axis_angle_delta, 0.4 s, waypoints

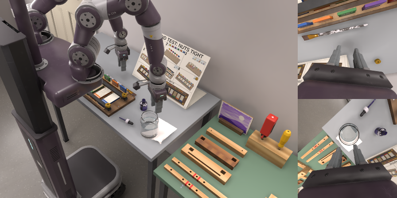R 242 -410 999, 0 0 -100, 43 90 0, 37. L 420 23 905, -1 -1 -100, 40 91 -1, 40. Base. Camera -405 -969 1828, 54 50 -68, 70 -72 2

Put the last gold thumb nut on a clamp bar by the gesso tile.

right position: 0.0 0.0 0.0
left position: 11.6 11.3 -1.1; rotation: 0.02 -0.03 1.00 20.9; gripper: 4.3
base: 0.0 0.0 0.0
